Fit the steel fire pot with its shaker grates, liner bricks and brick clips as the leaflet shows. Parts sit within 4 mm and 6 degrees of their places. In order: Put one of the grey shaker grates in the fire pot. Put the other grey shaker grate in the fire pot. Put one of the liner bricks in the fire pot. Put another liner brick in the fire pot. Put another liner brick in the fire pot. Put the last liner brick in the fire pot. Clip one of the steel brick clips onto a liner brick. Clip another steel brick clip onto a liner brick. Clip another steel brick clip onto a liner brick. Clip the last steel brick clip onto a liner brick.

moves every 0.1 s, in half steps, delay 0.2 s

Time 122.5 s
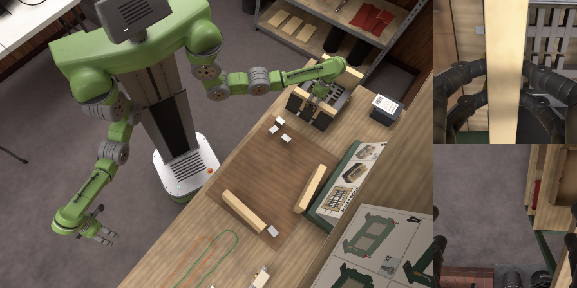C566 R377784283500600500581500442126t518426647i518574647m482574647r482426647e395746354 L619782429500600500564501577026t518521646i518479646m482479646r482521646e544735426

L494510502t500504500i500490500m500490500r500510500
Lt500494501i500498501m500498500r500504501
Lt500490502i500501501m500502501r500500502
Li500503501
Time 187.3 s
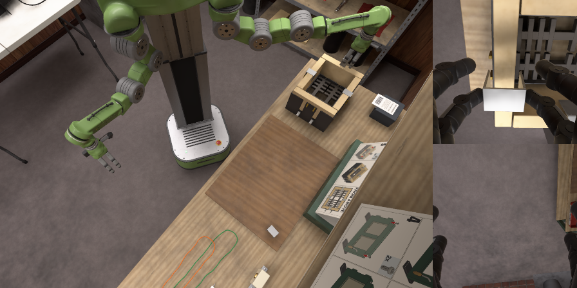C566 R371783362500600500568500427126t518426647i518574647m482574647r482426647e404746427 L666765477499600500436499423058t519538647i518463647m482472649r482528649e589711476

hold
hold
hold
L494498502
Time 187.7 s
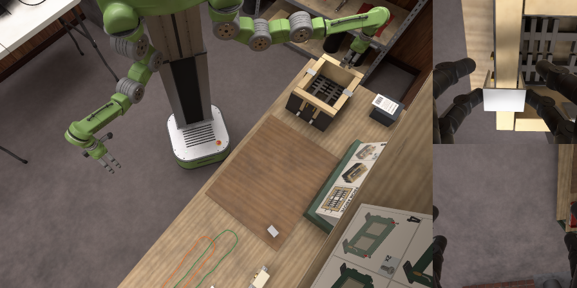C566 R371784362500600500568500427126t518426647i518574647m482574647r482426647e404746427 L666766477500600500436500424058t519538647i518463647m482472649r482528649e589712477

hold
hold
hold
L496504500
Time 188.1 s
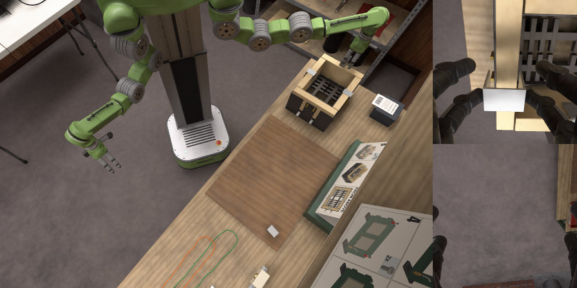C566 R371784362500600500568500427126t518426647i518574647m482574647r482426647e404746427 L666766477500600500436500423058t519538647i518463647m482472649r482528649e589712477

L494512500
L494518500
L496520500
L496524500
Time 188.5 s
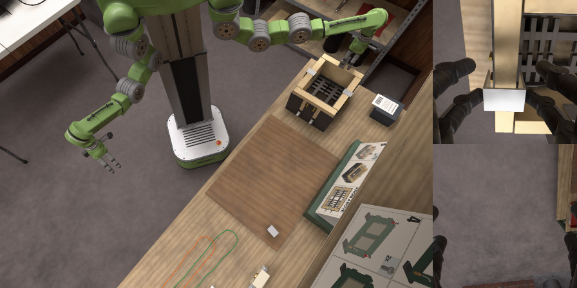C566 R371784362500600500568500427126t518426647i518574647m482574647r482426647e404746427 L665768477500600500436500423058t519538647i518463647m482472649r482528649e589713477

L498526502
L498528502
L496528502
L496526502
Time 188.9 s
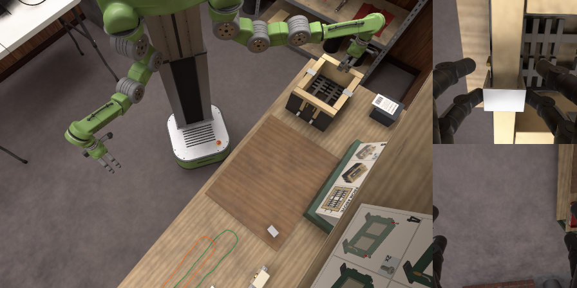C566 R371784362500600500568500427126t518426647i518574647m482574647r482426647e404746427 L665774477500600500436500423058t519538647i518463647m482472649r482528649e588717477

L496522502
L498512502
hold
hold
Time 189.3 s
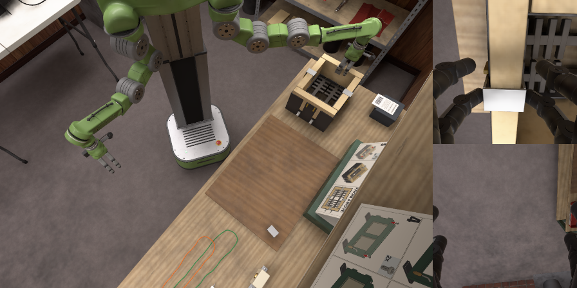C566 R371784362500600500568500427126t518426647i518574647m482574647r482426647e404746427 L665779477500600500436500423058t519538647i518463647m482472649r482528649e588720477

hold
Li500499500m500490500r500510500
Lm500487500r500513500
Lm500487500r500513500
Lm500493499r500507499
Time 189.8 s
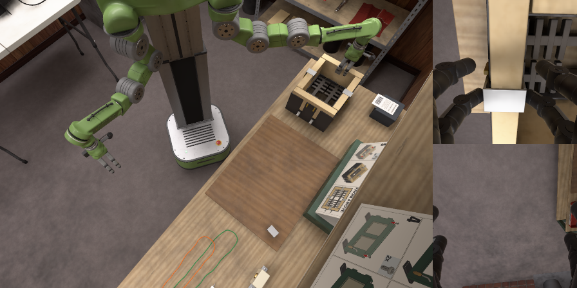C566 R371784362500600500568500427126t518426647i518574647m482574647r482426647e404746427 L665779477500600500436500423059t519538647i518463647m482471649r482529649e588720477

Lm500500499r500500499
L496498500m500503498r500497498
hold
hold
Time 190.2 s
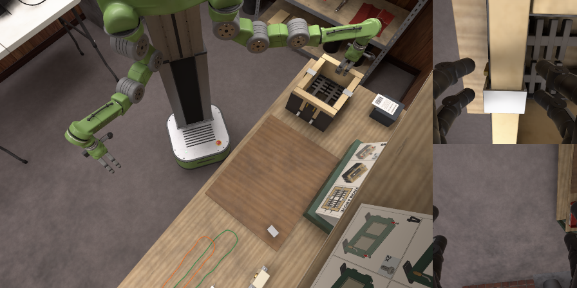C566 R371784362500600500568500427126t518426647i518574647m482574647r482426647e404746427 L665780477500600500436500423059t519538647i518462647m482459648r482540648e588720477

hold
R498500502 L498478502
L496458500
L486446488500502498500
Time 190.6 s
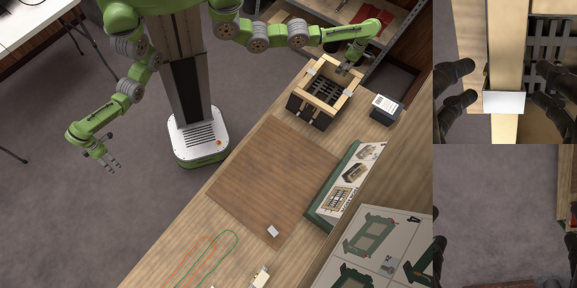C566 R371784362500600500568500427126t518426647i518574647m482574647r482426647e404746427 L665780477500600500436500423059t519537647i518462647m482462647r482538647e588721477

L472450474500506500500
L453462453500512500500
L439476431500518502500
L431490421500522502500
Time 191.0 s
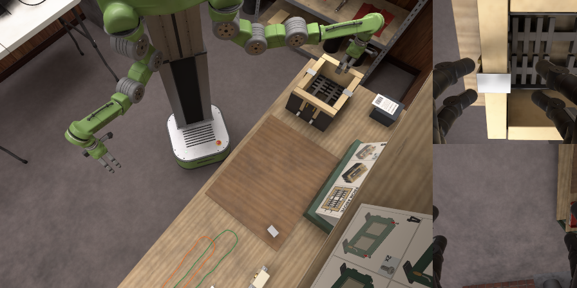C566 R371784362500600500568500427126t518426647i518574647m482574647r482426647e404746427 L662769473501600500433501425059t519537647i518462647m482462647r482538647e586717475

L431494419500526502500
L431496419500530504500
L435496417500534504500
L437498415500540504500
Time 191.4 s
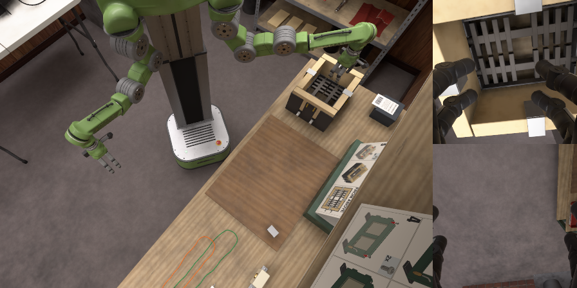C566 R371784362500600500568500427126t518426647i518574647m482574647r482426647e404746427 L648767456502600501421502438059t519537647i518462647m482462647r482538647e574721468

L437498413498544502500
L437496413498548502500
L439496413500552502500
L443496411500556502500
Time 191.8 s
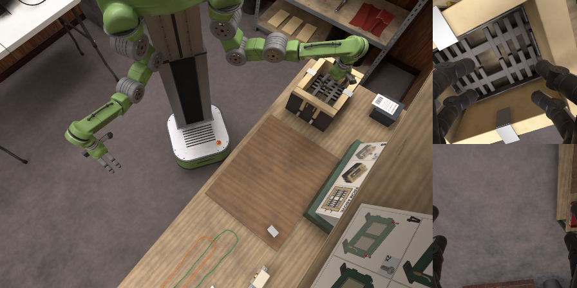C566 R371784362500600500568500427126t518426647i518574647m482574647r482426647e404746427 L635766438501600500407501464059t519537647i518462647m482462647r482538647e564724461

L445496411500558502500
L445496409500556502500
L447496409500556502500
L451496409498554502500
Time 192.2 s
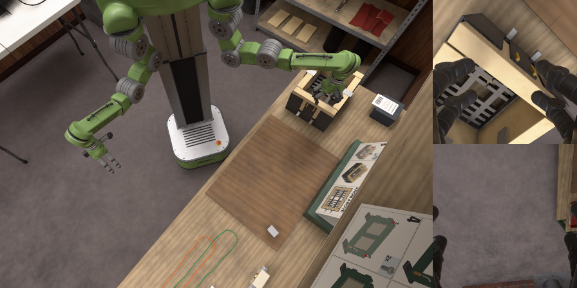C566 R371784362500600500568500427126t518426647i518574647m482574647r482426647e404746427 L622766418501600500400501506059t519537647i518462647m482462647r482538647e557725453

L453496409498550502500
L453496409500546500500
L455494407500544500500
L457494407498538500500
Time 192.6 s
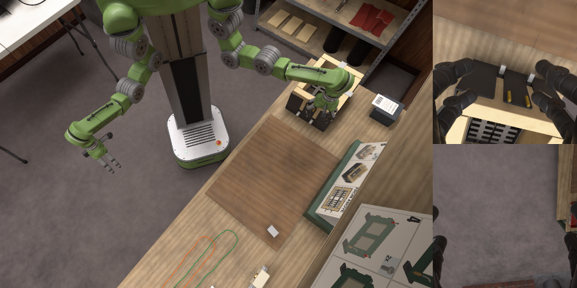C566 R371784362500600500568500427126t518426647i518574647m482574647r482426647e404746427 L612765398500600501410500543059t519537647i518462647m482462647r482538647e554724445

L459494407498532500500
L461496405498528500500
L463498405498524500500
L465506412498520500500
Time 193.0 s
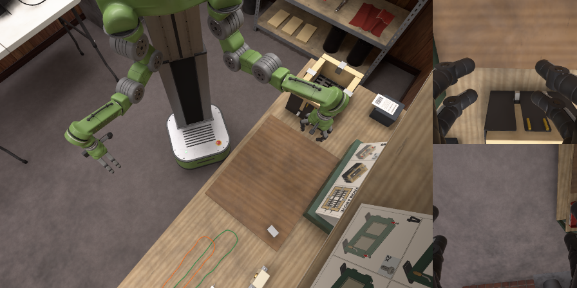C566 R371784362500600500568500427126t518426647i518574647m482574647r482426647e404746427 L603764377500600501425500566059t519537647i518462647m482462647r482538647e552722433

L471514424498516500500
L483524452498510500500
L492528480
L498518498
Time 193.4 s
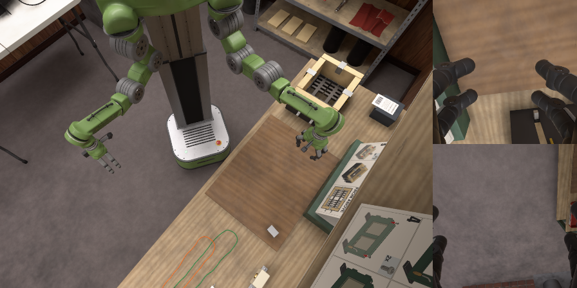C566 R371784362500600500568500427126t518426647i518574647m482574647r482426647e404746428 L596766359500600501436499576059t519537647i518462647m482462647r482538647e552719421

hold
hold
L500500502
hold
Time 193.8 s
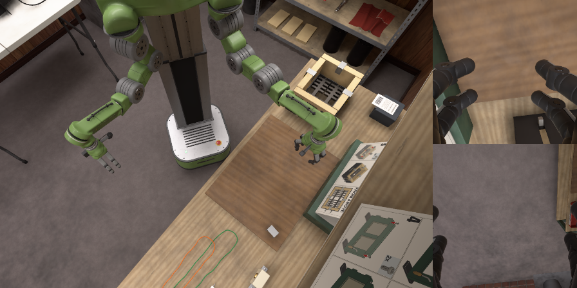C566 R371784362500600500568500427126t518426647i518574647m482574647r482426647e404746428 L595770357500600500436500577059t519537647i518462647m482462647r482538647e552721419

hold
B504496500
B511490500
B519483500
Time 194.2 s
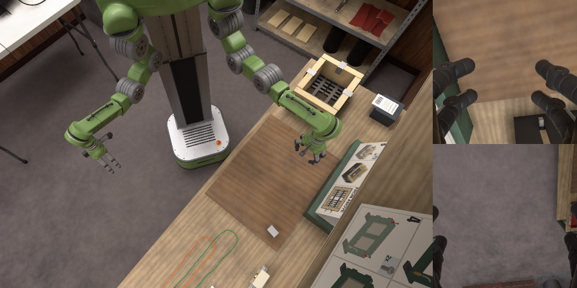C566 R371784362500600500568500427126t518426647i518574647m482574647r482426647e404746428 L596770357500600500436500577059t519537647i518462647m482462647r482538647e552721419

L494498494500502498500 B526476499
B533470499
B539465499
B544460499
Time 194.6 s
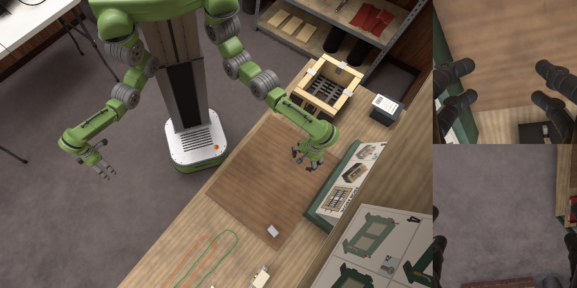C566 R365783352500600499568500427126t518426647i518574647m482574647r482426647e399746418 L590770347500600499437500577059t519537647i518462647m482462647r482538647e547721410

L498500502 B547457499
B549456499
B550455498
B550454498
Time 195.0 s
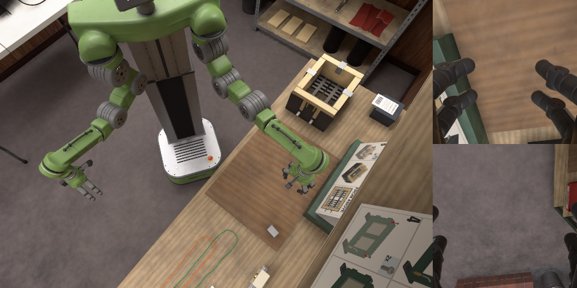C566 R353784328500600500568500426126t518426647i518574647m482574647r482426647e388746397 L578770323500600500437500578059t519537647i518462647m482462647r482538647e535721388

B548456499
B545459499
B541463499
B536468499
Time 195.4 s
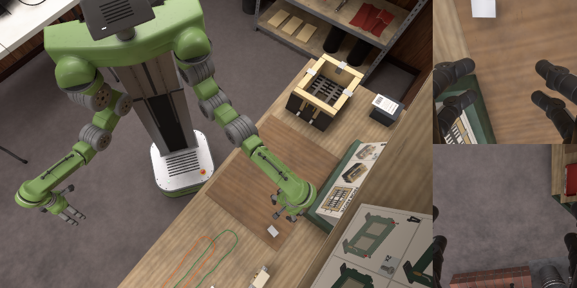C566 R339784303500600500567500426126t518426647i518574647m482574647r482426647e374746372 L563770296501600500437500578059t519537647i518462647m482462647r482538647e522722362

B530474499
B522480499
B514487500
B507494500
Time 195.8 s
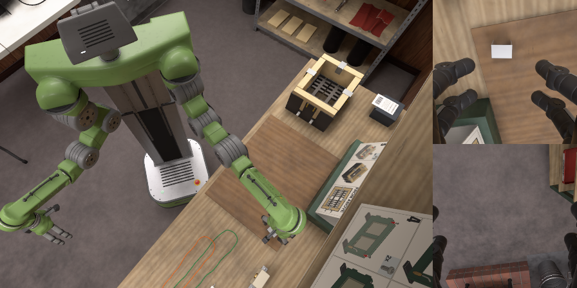C566 R329784286500600500567500426126t518426647i518574647m482574647r482426647e364746353 L554770278501600500437500578059t519537647i518462647m482462647r482538647e512722343

hold
hold
hold
hold
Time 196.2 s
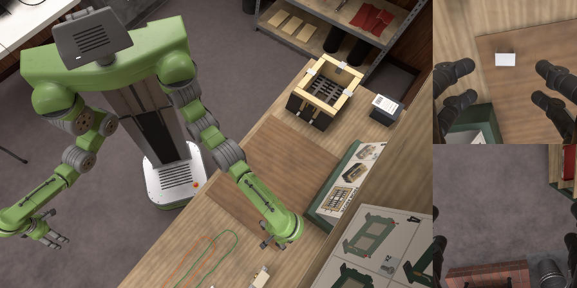C566 R328784283500600500567500426126t518426647i518574647m482574647r482426647e362746348 L552770275500600500437500578059t519537647i518462647m482462647r482538647e509722338

hold
hold
hold
hold
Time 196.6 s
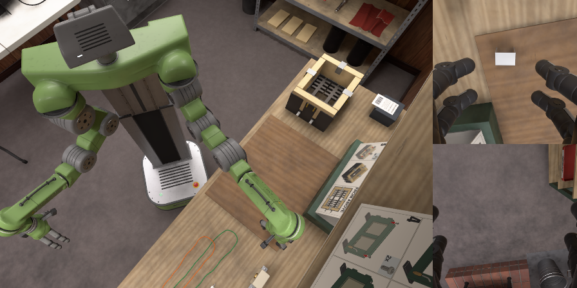C566 R328784283500600500567500426126t518426647i518574647m482574647r482426647e362746348 L553770275500600500438500578059t519537647i518462647m482462647r482538647e509722338

hold
L502518506
L504544508
L506572510500498500500
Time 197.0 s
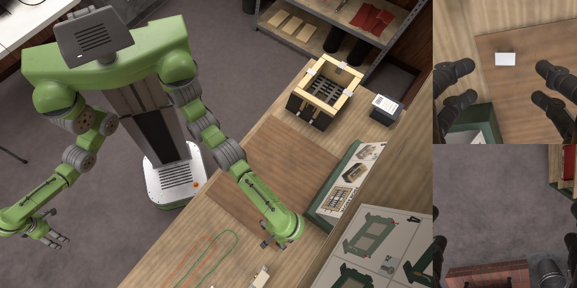C566 R328784283500600500567500426126t518426647i518574647m482574647r482426647e362746348 L553770275500600500438501578059t519537647i518462647m482462647r482538647e509722338

L508586512
L510596516
L508590514
L504570510498498500500
